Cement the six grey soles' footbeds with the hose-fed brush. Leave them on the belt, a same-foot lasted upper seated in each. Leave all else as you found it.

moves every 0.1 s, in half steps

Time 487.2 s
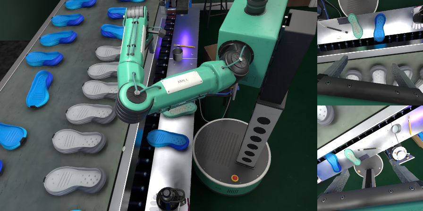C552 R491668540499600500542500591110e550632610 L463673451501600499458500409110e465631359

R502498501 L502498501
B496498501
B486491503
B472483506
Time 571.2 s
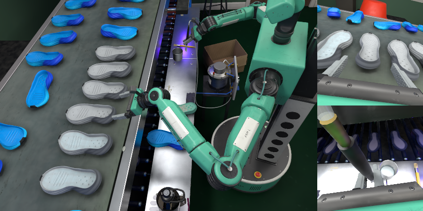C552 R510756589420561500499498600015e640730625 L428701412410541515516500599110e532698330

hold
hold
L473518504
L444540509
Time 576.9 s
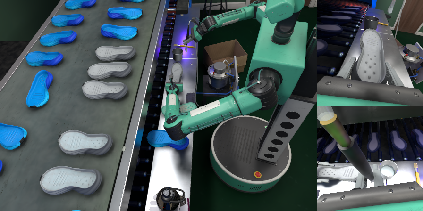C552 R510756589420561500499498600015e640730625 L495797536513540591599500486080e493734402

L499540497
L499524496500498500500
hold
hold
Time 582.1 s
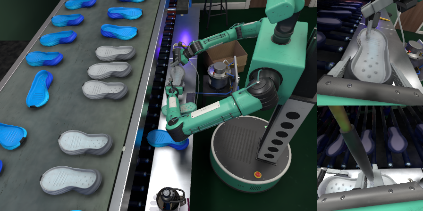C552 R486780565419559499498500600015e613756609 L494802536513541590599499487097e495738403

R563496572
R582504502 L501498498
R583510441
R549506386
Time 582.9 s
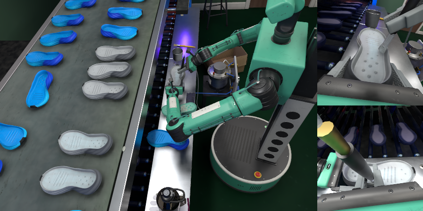C552 R496779539420559501499497600015e608767599 L494802536513541590599499487097e495739402

R483496380e431542422
R467498422
R437500462
R437502513
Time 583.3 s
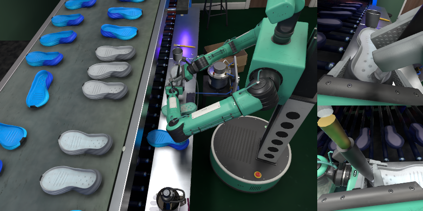C552 R488778522420560501499497600015e594772585 L494802536512541591599500487097e495739402

R464506556
R511508607e555470569
R539510642e587458594
R518514660e579446592
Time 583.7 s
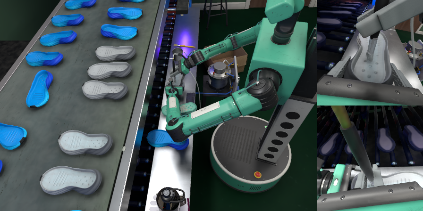C552 R485778536419559499499499600015e602767596 L494802536513541590599499486097e495739403

R486514660e552444572
R497512653e556442567
R535506636
R571500585
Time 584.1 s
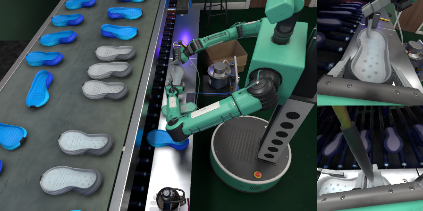C552 R487780569419559499498500600015e615755611 L494802536513541590599499487097e495739403

R589500524
R580506443
R555508386
R501500357e436568439
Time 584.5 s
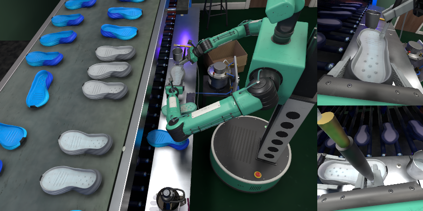C552 R502780562419559501499497600015e625757611 L494802536512541590599499487097e495739403

R457494351e392568420
R452494342e384566406
R469494342e401562399
R465496370e414544410
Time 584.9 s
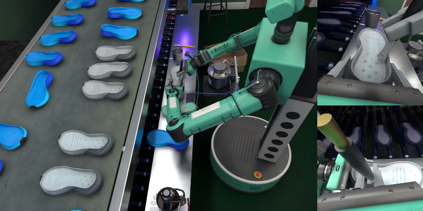C552 R495779536420559501499497600015e604771593 L494802536513540591599499487097e495739402

R448496417e425520433
R436500483e452496473
R446504537e482482511
R490506573e527478545
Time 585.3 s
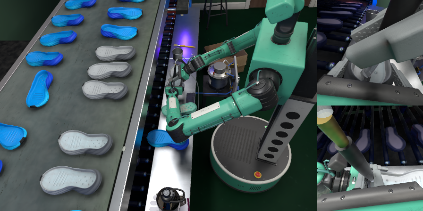C552 R483778524420560500499498600015e593771585 L494802536513541591599499487097e495739402

R531508595e564478566
R532510625e575464580
R508512652e565448583
R494514669e560438579
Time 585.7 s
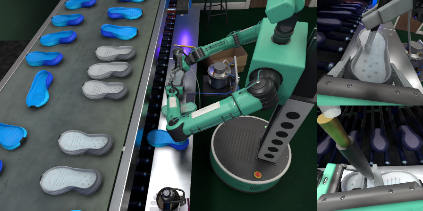C552 R487779547419559499498499600015e606764600 L494802536512541590599499487097e495739403

R499512666e561438571
R530504632e569446559
R561496582e575458546
R584500507e568482523
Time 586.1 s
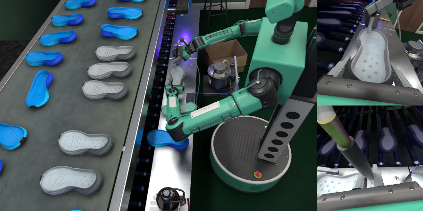C552 R491780573419559499498499600015e621754613 L494802536513541590599499486097e495738403

R584506444
R549506386
R508500351
R470496338e398578413
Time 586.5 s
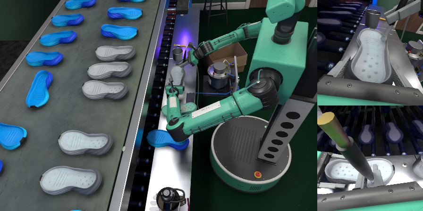C552 R501780555419559501499497600015e621762607 L495802536512541590599500487097e495739402

R450494340e385568402
R455494350e393554403
R465496370e416542411
R466498425e443520443
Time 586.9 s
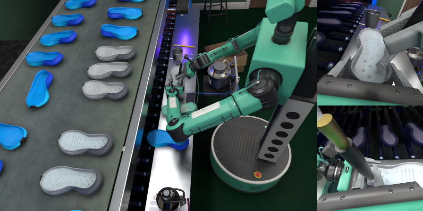C552 R492778526420559502499497600015e600773587 L495802536513541590599499487097e495739402

R463500485e470498484
R482504555e514482534
R508508608e556470572
R531512646e588456595
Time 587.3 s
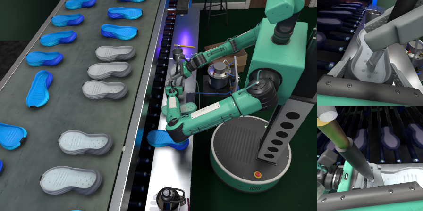C552 R488778532419559499499499600015e601771591 L494802536512541590599499487097e495739403

R538514663e598442598
R534514670e594430591
R524502660e579426579
R516454615e542428563 L501498498
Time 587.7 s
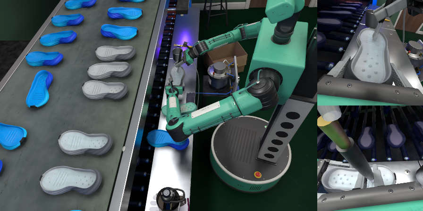C552 R494780564420559500499499600015e620758610 L494802536512541590599500487097e495738403

R510402558e506438544
R506414515e492462523
R504462501e493484508
hold
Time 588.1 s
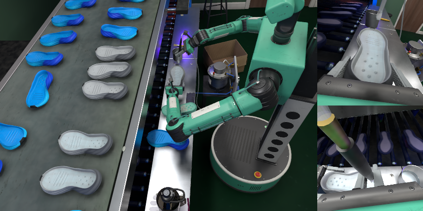C552 R496767572420560500499498600015e621749616 L494802536512541590599500487097e495739402

hold
hold
R497510459
R493524420
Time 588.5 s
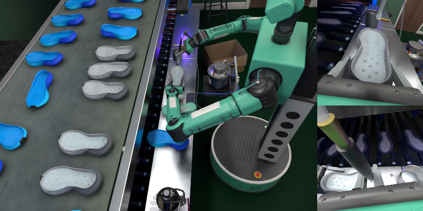C552 R495767570420560500499498600015e620750615 L494802536512541590599500487097e495739402

R491538402
R490542410
R493546428
R495542446
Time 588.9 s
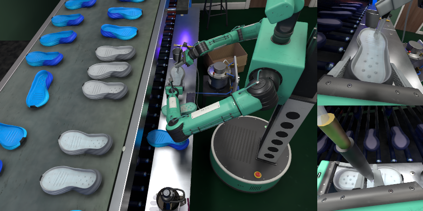C552 R493776552420560500499498600015e612762604 L494802536512541590599500487097e495739402

R498528470
hold
hold
hold
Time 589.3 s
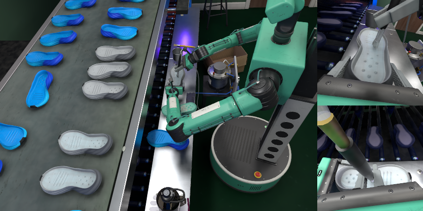C552 R493779548420559501499497600015e611765602 L494802536512541591599500487097e495739402

hold
hold
R499486521
R498470550
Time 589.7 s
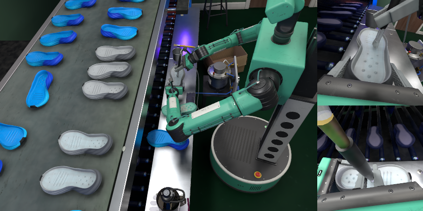C552 R493779549420560501499498600015e611764602 L494802536512541590599500487097e495739402

R495468583e522448547
R496484600e532446551
R498502594
R498514575
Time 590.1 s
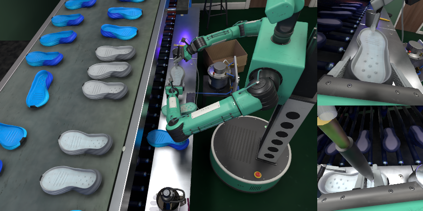C552 R491776568420560500499498600015e617755612 L494802536512541590599500487097e495739402

R498518544500500500500
R498518518
R486514497
R471506480
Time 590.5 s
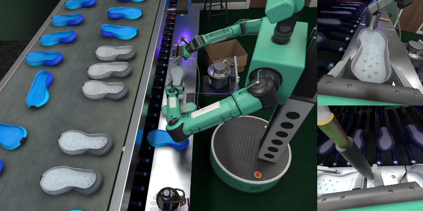C552 R490779574420560500499498600015e619754612 L494802536512541590599500487097e495739402

R464506444
R467506411
R488500391
R510496381e460540451
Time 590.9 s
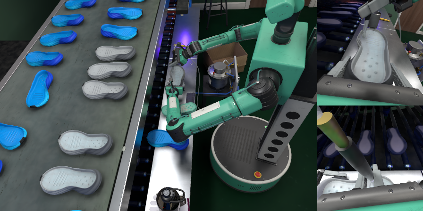C552 R484780559420559501499497600015e608761604 L494802536512541591599500487097e495739402

R513496380e458538448
R501496382e448538440
R486496384e439536431
R476496389e436530426
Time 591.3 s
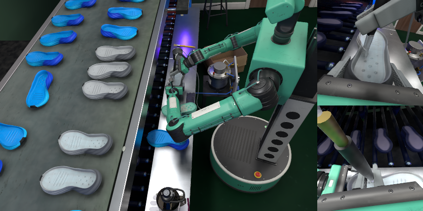C552 R484778535420560501499497600015e598769592 L494802536512541591599500487097e495739402

R487498411e455522440
R506500439e479516463
R517500468
R515500486
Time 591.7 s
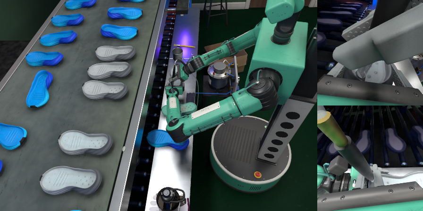C552 R483778522419559501499497600015e592772584 L494802536512540591599500487097e495739402

R506500494
R496500499
R491502514
R490504537
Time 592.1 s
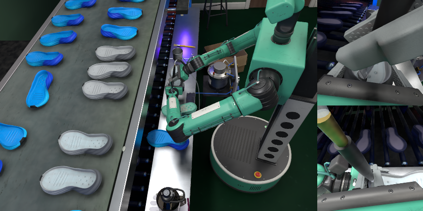C552 R483778522420560500499497600015e592772584 L494802535512541591599500487097e495739402

R506506571
R523508601
R525510614e564466574
R516510617e555458569
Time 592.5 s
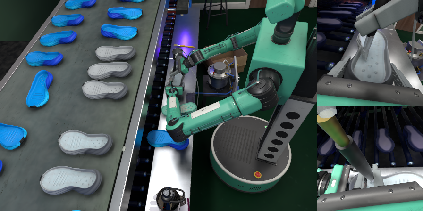C552 R485779540419559499498500600015e602768595 L494802536512541590599500487097e495739402

R498510620e541458560
R489510621e533458551
R503508617e542456550
R525504609
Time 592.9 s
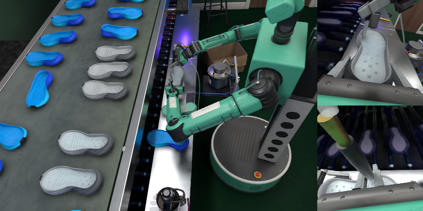C552 R484780560420559499498500600015e611759607 L494802536512541590599500487097e495739403

R537498578
R539494541
R527486507
R515472488
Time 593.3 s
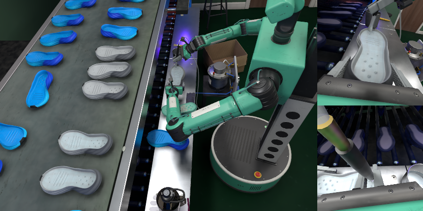C552 R491779573420559500499499600015e620754613 L494802536512541590599500487097e495739402

R517442487
R527422494
R523440501
R511476499
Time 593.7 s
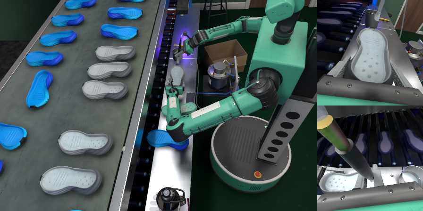C552 R495767572420560500499498600015e621749615 L494802536512541590599500487097e495739402

hold
hold
hold
hold
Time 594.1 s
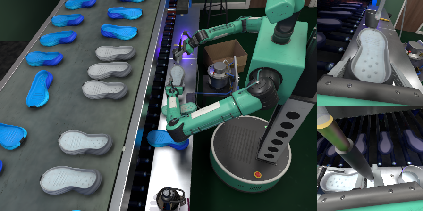C552 R495767572420560500499498600015e621749616 L494802536512541591599500487097e495739402

hold
hold
hold
hold
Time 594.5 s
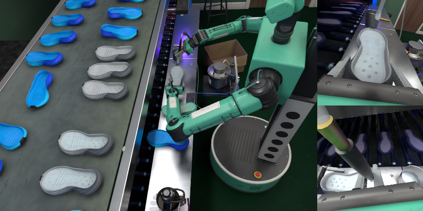C552 R495767572420560500499498600015e621749616 L494802536512541590599500487097e495739402

R525478525 L501498498500500500490
R549460554 L501496498
R567450571 L503490499
R566452568 L503476499
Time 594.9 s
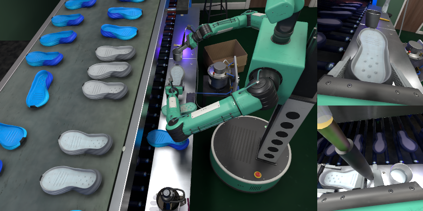C552 R503761581420560500499498600015e631740621 L494802536512541590599500487097e495738402

R547462549 L503446492506498500500
R527478528 L501414484510496501500
R510490508 L499392472516494501500
L499382466523492501500
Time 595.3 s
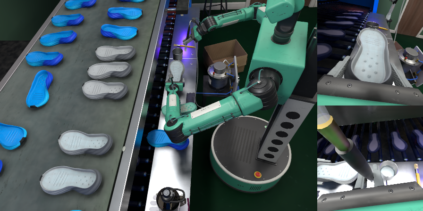C552 R510756589420560500499498600015e640732624 L494790534510537592599501489097e493732395

L499376458527490501500
L499370451532490500500
R503496499 L499366447534490501500
L499368447533488503500
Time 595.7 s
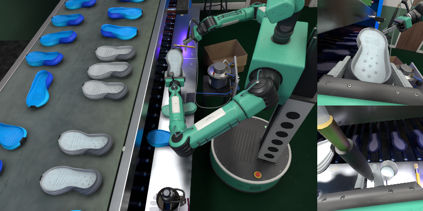C552 R510756589420560500499498600015e640732624 L494760524502516599600503498097e500734378

L497368446533486503500
L494372443534486501500
L480380439529482501500
L468392432523474499500
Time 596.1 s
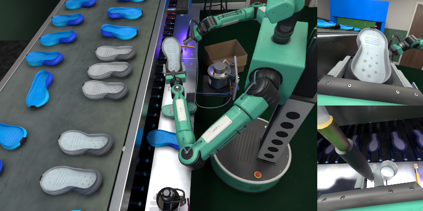C552 R510756589420560500499498600015e640732625 L492737514493496600600503507097e509740365

L451404425516468497500
L435416417512462496500e526478448
Re495496503 L422424413508456494500e523466451
L417432409504454493500e518456453
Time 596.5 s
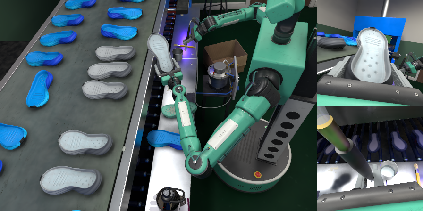C552 R510756589420560500499498600015e640731625 L478716496464487592593498536097e515734354

L413432406504454495500
L413434406504452495500
L413434406504452493500
L414434404503452492500
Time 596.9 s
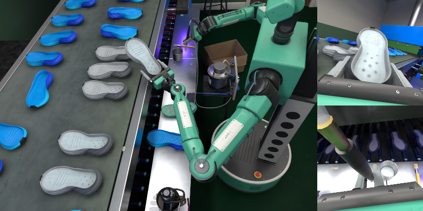C552 R510756589420560500499498600015e640731625 L460703476435488575576493565097e518723346

L415434402503452492500
L415434400503452492500
L415436400504452493500
L417440401503452492500
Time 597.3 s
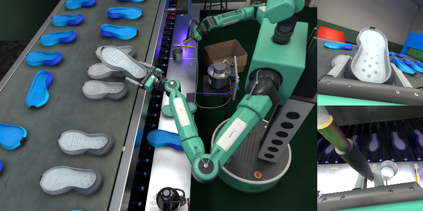C552 R510756589420560500499498600015e640731625 L444691458415491552552489584097e518714343

L423458402499456489500
L429478404495462484500
L437512405489470475500
L444542408485478470500
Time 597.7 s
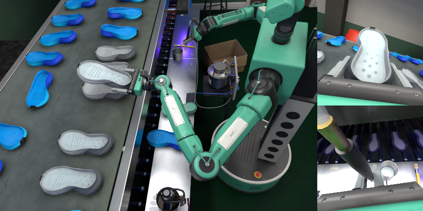C552 R510756589420560500499498600015e640731625 L426686436403504522522488597097e518710342

L453570413482486465500
L457586420481492462500
L460590436484496465500
L461584451486496472500
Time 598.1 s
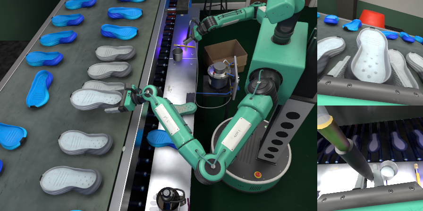C552 R510756589420560500499498600015e640731625 L418701420405529513513495599097e521707338

L465572471491496482500
L469558485495498490500
L476544496
L483532501500500500513
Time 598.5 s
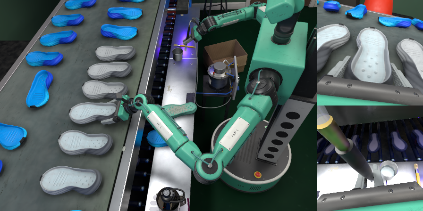C552 R510756589420560500499498600015e640731625 L410715415410541510511500599097e520709340

L491520501499500502500
L497508501
L502502501
hold
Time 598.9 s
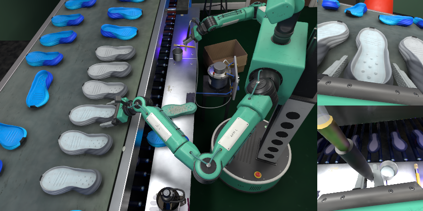C552 R510756589420560500499498600015e640731625 L408720415409541510511500599110e519711341

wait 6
L504496501
hold
hold
hold
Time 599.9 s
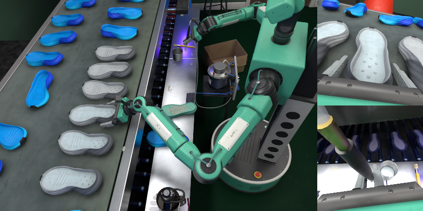C552 R510756589420560500499498600015e640731625 L408720415409541510511500599110e519711341

L527476496
L550454496
L567438501
L572438518500502500500
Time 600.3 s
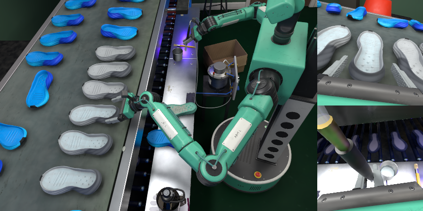C552 R510756589420560500499498600015e640731625 L418710415409541510511500599110e523707337

L570450544500504500500
L564460572500506500500
L559474600500508500500e452508543
L555480613500510500500e441510556
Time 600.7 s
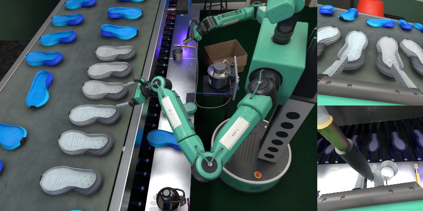C552 R510756589420560500499498600015e640731625 L431703432410541514516500599110e519707341

L552484610500510500500
L545486593500508500500
R503498499 L528490556
L511496518
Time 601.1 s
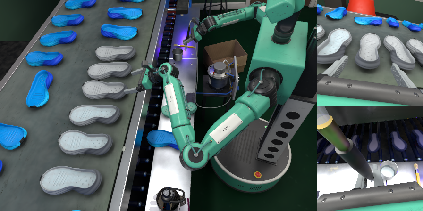C552 R510756589420560500499498600015e640731625 L438701448410540518520500598110e508709352

hold
L503500497
hold
hold
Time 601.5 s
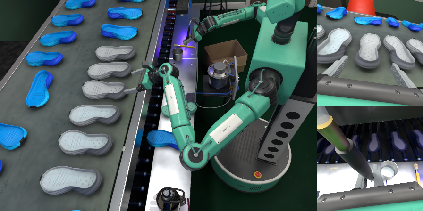C552 R510756589420560500499498600015e640731625 L439701448410540518520500598110e508709352

hold
L500500500
hold
hold
hold
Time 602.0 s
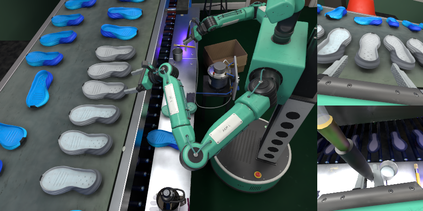C552 R510756589420560500499498600015e640731625 L438701448410541518520500598110e508709352

L476518502
L445540507500502500500
L424556513
L420556511
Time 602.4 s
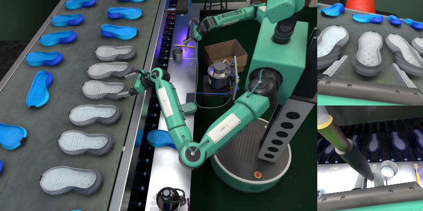C552 R510756589420560500499498600015e640731625 L426710450411541519521500598110e507712355

L427552511
L440542509
L460528508
L476514502500500500460
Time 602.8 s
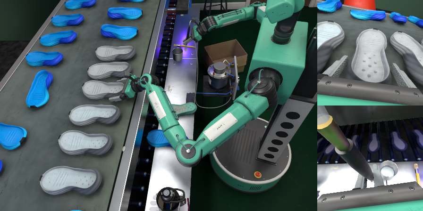C552 R510756589420560500499498600015e640731625 L415719452411541519521500598110e504716360

L489504501500500500460
L496500499500500500460
L500498500502500501490
L501498498500500500490
